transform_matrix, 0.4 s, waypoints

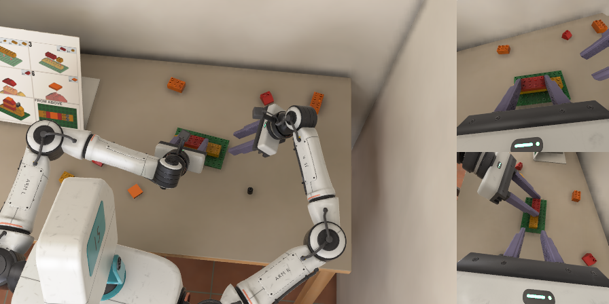R 556 -180 99, 1 59 -81, 100 -2 0, 42. L 557 -52 48, 73 -2 -68, -2 -100 1, 62. Base. Camera -165 -304 1520, 43 9 -90, 24 -97 2
right matrix: 0.015 1.000 0.005 0.556 0.806 -0.015 0.591 -0.180 0.591 -0.005 -0.806 0.099; gripper: 0.042
left matrix: 0.683 -0.017 0.731 0.557 -0.007 -1.000 -0.017 -0.052 0.731 0.006 -0.683 0.048; gripper: 0.062
base: 0.000 0.000 0.000

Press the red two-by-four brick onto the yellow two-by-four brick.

right matrix: 0.015 1.000 0.005 0.556 0.806 -0.016 0.591 -0.180 0.591 -0.005 -0.806 0.098
left gripper: 0.074
